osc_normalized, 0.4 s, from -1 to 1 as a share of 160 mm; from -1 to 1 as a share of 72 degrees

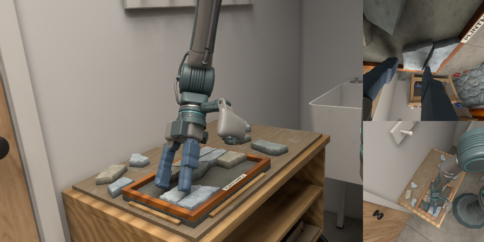R 441 351 69, -19 56 -81, -97 0 23, 57. Base. Camera 2 836 397, 63 -72 -27, -77 -64 -9

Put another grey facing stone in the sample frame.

[0.168, -0.067, 0.118, 0.007, -0.010, -0.097, -0.50, 0.000, 0.000, 0.000]
